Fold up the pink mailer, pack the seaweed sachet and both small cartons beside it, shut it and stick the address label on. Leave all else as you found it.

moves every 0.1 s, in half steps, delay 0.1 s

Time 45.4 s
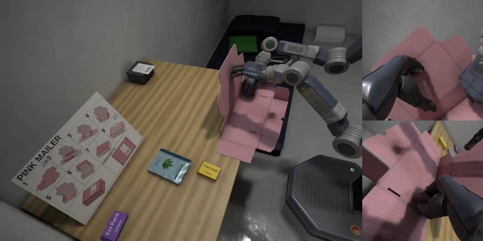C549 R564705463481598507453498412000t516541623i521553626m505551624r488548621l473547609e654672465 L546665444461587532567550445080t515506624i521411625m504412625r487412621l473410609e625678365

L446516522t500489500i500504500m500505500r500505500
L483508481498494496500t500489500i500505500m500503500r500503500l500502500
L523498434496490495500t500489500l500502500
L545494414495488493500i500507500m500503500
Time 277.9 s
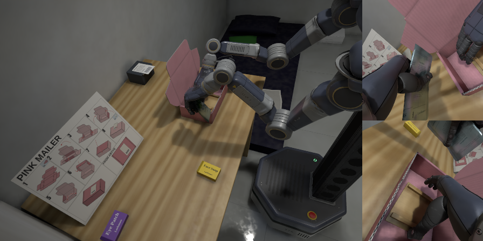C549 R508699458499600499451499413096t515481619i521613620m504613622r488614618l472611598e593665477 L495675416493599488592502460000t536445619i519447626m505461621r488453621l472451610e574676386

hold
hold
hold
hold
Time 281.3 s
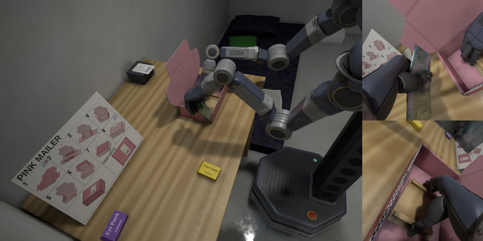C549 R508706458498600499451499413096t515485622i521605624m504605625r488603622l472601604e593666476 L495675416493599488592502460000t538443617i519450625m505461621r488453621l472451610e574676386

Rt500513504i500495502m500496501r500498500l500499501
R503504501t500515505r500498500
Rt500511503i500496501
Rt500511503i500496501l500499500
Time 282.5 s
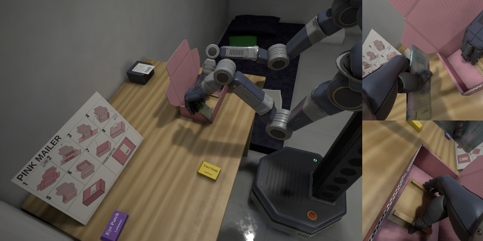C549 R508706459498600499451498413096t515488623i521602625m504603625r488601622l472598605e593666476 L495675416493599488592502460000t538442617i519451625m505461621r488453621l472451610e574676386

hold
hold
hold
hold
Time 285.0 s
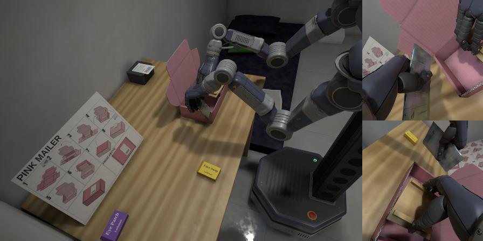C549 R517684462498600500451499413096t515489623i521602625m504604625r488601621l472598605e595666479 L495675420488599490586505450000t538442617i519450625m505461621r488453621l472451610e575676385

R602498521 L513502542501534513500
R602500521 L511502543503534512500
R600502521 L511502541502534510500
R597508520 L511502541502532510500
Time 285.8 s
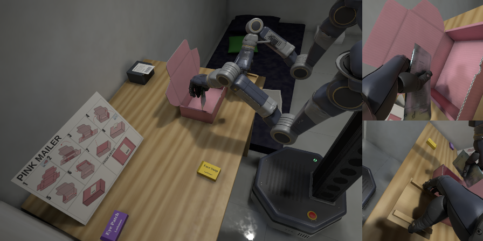C549 R557690471498600499451498413096t515489623i521602625m504604626r488601621l472598605e625682471 L500677441467594502548519414000t538442617i519450625m505461621r488453621l472451610e578678382

R508560499 L513516557497532514500
R504550498t498514503i499493502m501495500r500496501 L514514559498532516500
R502536499 L513514557498532516500
R502524499 L511516554498530516500
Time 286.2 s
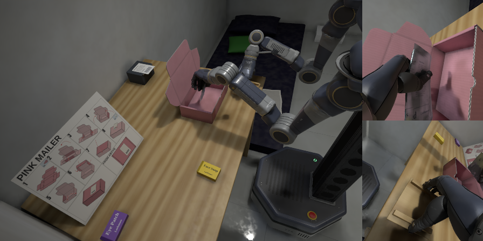C549 R560703472499600499451499413096t515489623i521602625m504604625r488601621l472598605e632684466 L502680453459591508526520406000t538442617i519450625m505461621r488453621l472451610e577678382

R501512497 L503532540502520516500
L497552523504510516500
L490566513506504515500
L488566507509502516500
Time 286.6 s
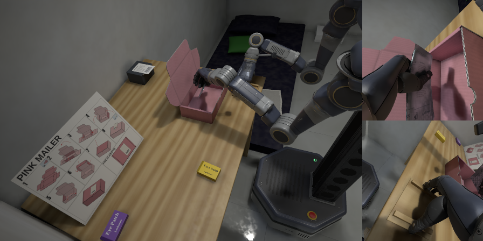C549 R560707472498600499451498413096t514488623i521602625m504603625r488600622l472598605e633684465 L503688465449585516505522403000t538442617i519450625m505461621r488453621l472451610e578678381

L491556504506500510500
L494544502502500506500
Rt501515504m500497501r500498500 L496538502
L498532501
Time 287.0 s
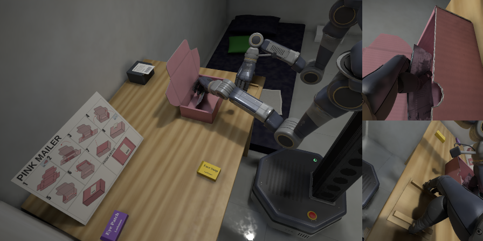C549 R560707472498600499451498413096t514488623i521602625m504603625r488600622l472598605e633684465 L500701467443580520502526403000t538442617i519450625m505461621r488453621l472451610e581680378

L500516500
L501504497
hold
hold
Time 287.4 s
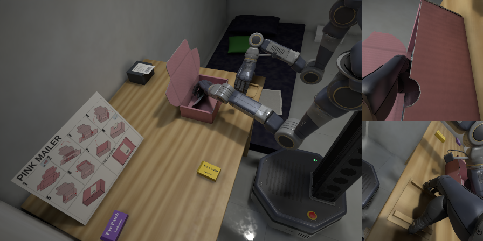C549 R560707472498600499451498413096t514488623i521602625m504603625r488600622l472598605e633684465 L500705467442579520502526403000t538442617i519450625m505461621r488453621l472451610e582681377

hold
hold
Rr500497501 Lt484490496i500514494m500499500r500499501l500499500
Lt483505504i501500500m499486505r498487504l495489502
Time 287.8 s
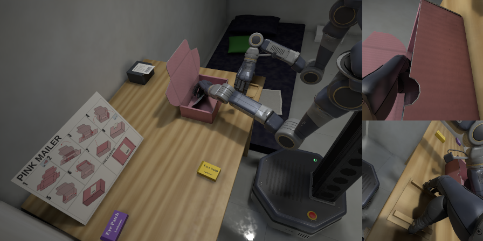C549 R560707472498600499451498413096t514488623i521602625m504603625r488600622l472598605e633684465 L500705467442579520502526403000t538442617i519450625m505461621r488453621l472451610e582681377

Lt478537511i501472504m498459508r498466505l495469502
Lt477559509i501452502m499443504r499450500l499456497
Lt480562504i499450498r500462498l502462494
Lt490555492i499470495r502480497l505473491
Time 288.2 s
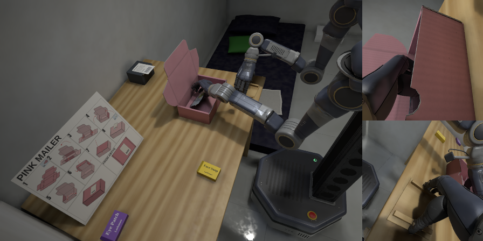C549 R560707472498600499451498413096t514488623i520602625m504603625r487600622l472598605e633684465 L500704467442579520502526404047t517477628i523416629m504415629r486413626l469417611e581680377

Lt497541488i498489497m500490497r502491498l503487494
L499510498t501529489i500498500m500495499r501490497l503493496
Lt505510497i500503501m500499500r500493497l501500500
Lt506484507i500508502m500503501r499503499l500507503
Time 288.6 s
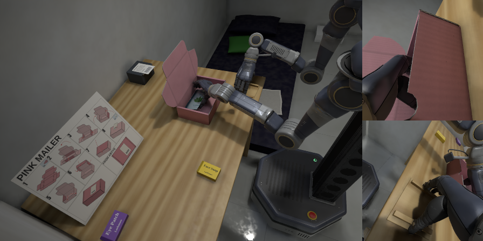C549 R560707472498600499451498413096t514488623i520602625m504603625r487600622l472598605e633684465 L500705467442579520502526403096t509526617i521397625m504398625r489400622l473397603e581680377

L501500497t506470510i500512502m500507500r499506500
L501498493t506465509i500513502m500507500
L501498487r500503500l500501501
Rt502515504i500494502m499497501r501498500 L501496482t505506499i500489498m500493500r500493500l500496499
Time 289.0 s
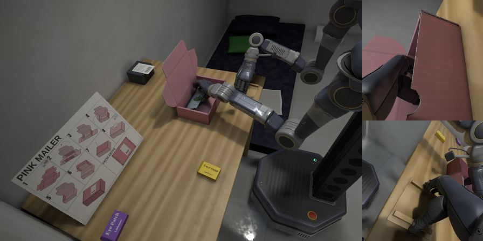C549 R560707472498600499451498413096t514488623i520602625m504603625r487600622l472598605e633684465 L500704466442579519502525403075t511498626i521411628m504405626r488404622l473404606e582681377

L503492481t505517497
L502486480t504521496l500496498
L502480478t502513496
L502474478t499502500
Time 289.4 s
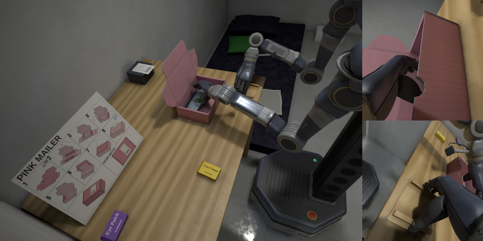C549 R560706472498600499452498413096t515488623i521602625m504603626r488600622l472598605e633684465 L500702461442579520502526403096t517511624i521398625m504398626r488397622l473400605e583681375

L501472476t498497501
L501472476t498495502
L503472477
L507466480
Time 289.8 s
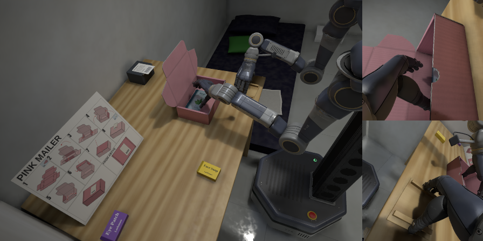C549 R560706472498600499452498413096t515488623i521602625m504603626r488600622l472598605e633684465 L500697457442579520502526403096t515510624i521398625m504398626r488397622l472399604e584682373

L508458484
L509454485
L509452485
L509452485
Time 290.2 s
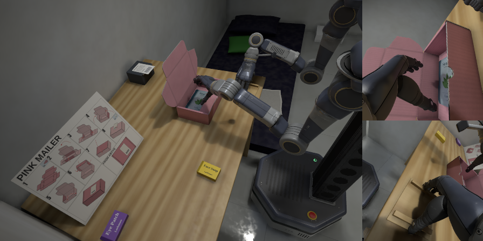C549 R560706472498600499452498413096t515488623i521602625m504603626r488600622l472598605e633684465 L502686453442579520502526403096t515509624i521398625m504398626r488397622l472399604e584682373

L510454487
L506472493
L503490497
hold
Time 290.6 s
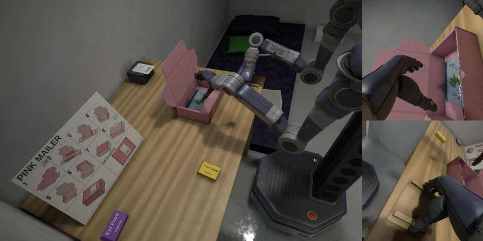C549 R560706472498600499452498413096t515488623i521602625m504603626r488600622l472598605e633684465 L504679451442579520502526403096t515509624i521398625m504398626r488397622l472399604e583682374

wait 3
L500500500
L501500502
Rt502516504i501494502m499497500r499497501 L501500502
hold
hold
L499504455495508493500t500503499i500497499m500496500r500496500l499497498
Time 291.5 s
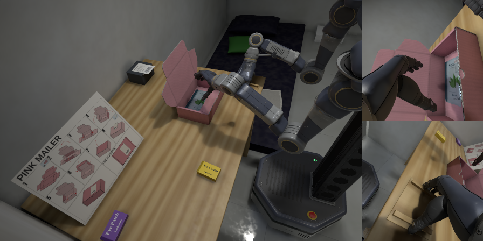C549 R560707472498600499452498413096t515488623i521602625m504603625r487600622l472598605e633684465 L504679451442579520502526403096t515509624i521398625m504398626r488397622l472399604e583682374

Rr500498500 L497508410489516485500i500496499
L498510395489520483500t500503499e489500494
L498510395488520481500
L498510397488520481500
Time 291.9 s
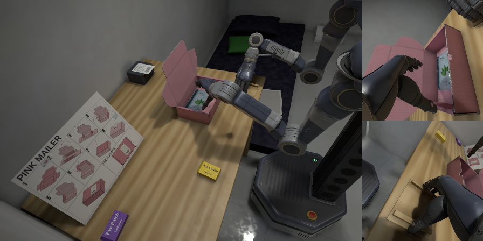C549 R560707472498600499452498413096t515488623i521602625m504603625r487600622l472598605e633684465 L503681436451585520495520402096t515512623i521394624m504394626r487393622l472399604e582682372

L497510398486520482500
L497510398486520482500
L498510395486518482500
L498510397486520482500
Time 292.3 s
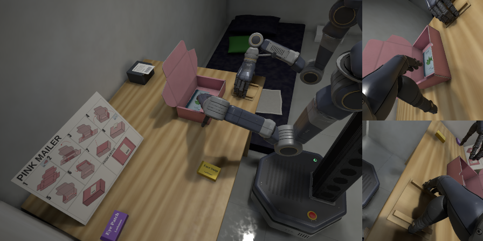C549 R560707472498600499452498413096t515488623i521602625m504603625r487600622l472598605e633684465 L503684413466592518482512402096t515512623i521394624m504394626r487393622l472399604e575680370

L498510401488520481500
L497508415489516483500e459482459
L499506429490514487500e469486424
L498506434491512489500e475484404
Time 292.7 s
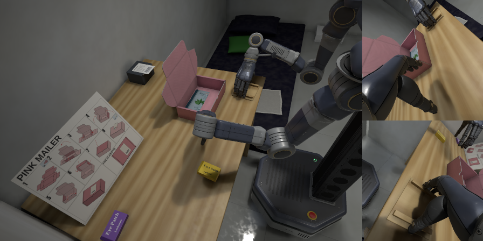C549 R560707472498600499452498413096t515488623i521602625m504603625r487600622l472598605e633684465 L503686392480597513469507405096t515512623i521394624m504394626r487393622l472399604e565676364

L499508425490514487500e476474395
L500510416489516485500e476460389
Rt501515504i500493502r501497501 L499514409487516484500e478450390
L498516408487518484500e479444403
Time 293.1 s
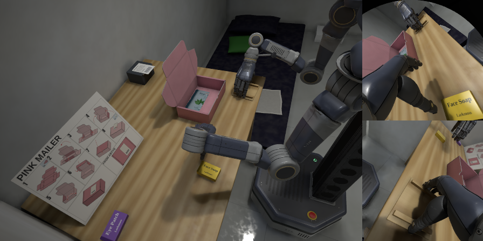C549 R560707472498600499452498413096t515488623i521602625m504603625r487600622l472598605e633684465 L503688376491599507459503409096t515512623i521394624m504394626r487393622l472399604e560671342

L500528433491514489500e488454429
L501546471e504476457
Rr500499500 L502542495499500498500e507492480
L503518501
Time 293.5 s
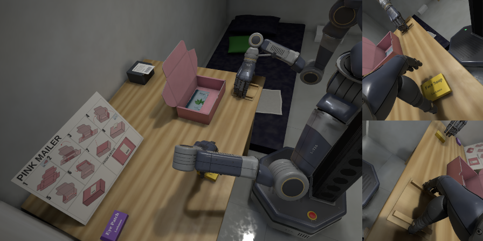C549 R560707472498600499451498413096t515488623i521602626m504603625r488600622l472598605e633684465 L503695361500600501451501413096t515512623i521394624m504394626r487393622l472399604e558662325

hold
hold
hold
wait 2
L502498504
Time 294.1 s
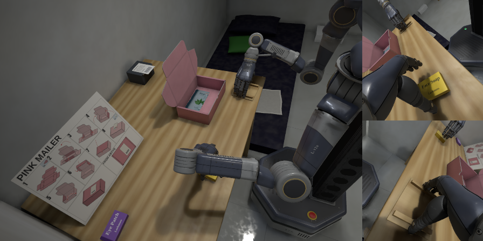C549 R560707472498600499451498413096t515488623i521602626m504603625r488600622l472598605e633684465 L503698361501600501451501413096t515512623i521394624m504394626r487393622l472398604e559662324

hold
hold
L502502499t500498501i500501501m500501500r500501500l499500500
L502518499t500486501i500509501m500509499r500509500l500509504e502496495
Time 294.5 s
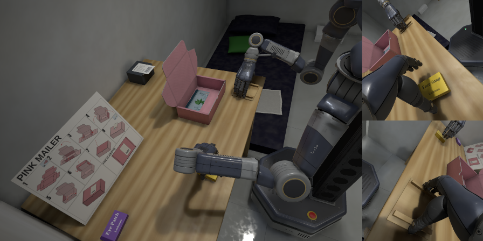C549 R560707472498600499451498413096t515488623i521602626m504603625r488600622l472598605e633684465 L503698361501600501451501413096t515512623i521394624m504394626r487393622l472398604e559662325

L502534499t500483501i500512501m500512499r500512500l500511505e504496490
L502540499i500513501m500511500r500511500l500512504e505500496
L503538501t500489500i500511500m500513501r500511500l500513501e503506503
L501524502t500486500i500511500m500513500r500512500
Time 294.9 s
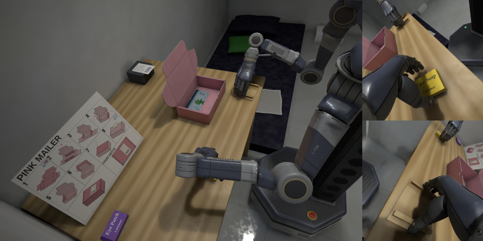C549 R560707472498600499451498413096t515488623i521602626m504603625r488600622l472598605e633684465 L504705361501600501452501413073t515496624i521408626m504406625r488406622l473413610e560661323

Lt500491501i500510500m500512500r500511500l500506499
Lt500501500i500511500m500512500r500512500
Li500511500m500511500r500512500l500504500
L503500501t500495500i500500499m500499500r500504500l500499500
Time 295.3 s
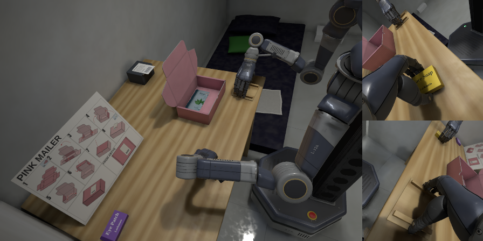C549 R560707472498600499451498413096t515488623i521602626m503603625r488600622l472598605e633684465 L503707361501600501451501413053t515489625i521421626m504422626r488421622l473421609e560662324

Lt500484498i500500499
Lt501477497i500502499r500497500
Lt501483498m500501499r500502499
Lt500484498i500512499m500508499r500505499l500504500
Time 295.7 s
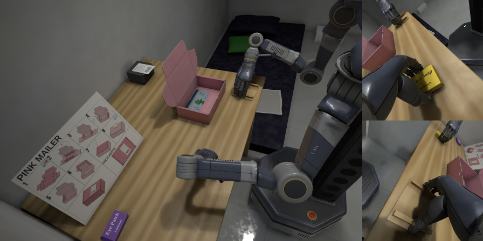C549 R560707472498600499451498413096t515488623i521602626m503603625r488600622l472598605e633684465 L504707361501600501451501413050t516484624i521420625m504419626r487420622l473420609e560662324

L501494502
L501470502
L502446504t500482497m500505499l500499500
L502440516500492500500r501504500l500499500e493482483
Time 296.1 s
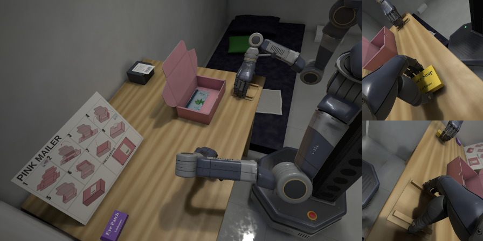C549 R560707472498600499451498413096t515488623i521602626m504603625r488600622l472598605e633684465 L503703362501600501451501413049t516486624i521422625m504422625r487422621l473423609e560662324

L504448535500484500500e496486484
L504460557500474500500e503502501
L505470576500466500500
L505474585500464500500
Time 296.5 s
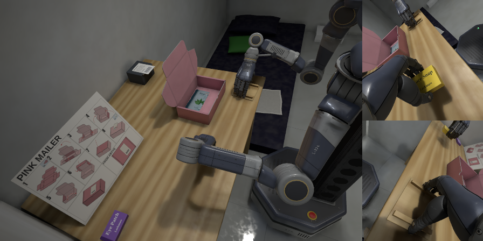C549 R560707472498600499451498413096t515488623i521602626m503603625r488600622l472598605e633684465 L504693371500600501465501406049t516486624i521422625m504422625r488422622l473422609e559660322

L505474585502464499500
L505472585502462499500
L507472584500462500500t499482497i500509499
L506472582500464500500
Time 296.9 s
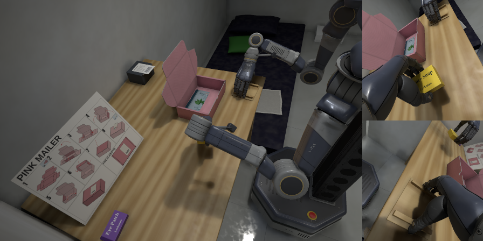C549 R560707472498600499451498413096t515488623i521602626m503603625r488600622l472598605e633684465 L505687390501600501494501400049t516486624i521422625m504422625r488422622l473422609e560664327

L506472582501464502500
L504474583501462502500
L505476585500462500500
L505482585500462500500
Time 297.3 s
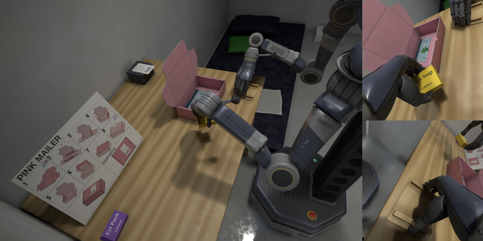C549 R560707472498600499451498413096t515488623i521602626m503603625r488600622l472598605e633684465 L505681409500600501522501402049t516486624i521422625m504422625r488422622l473422609e557666334

L505488585503462501500
L507496586503464501500
L508504588500464500500
L506506586500462500500
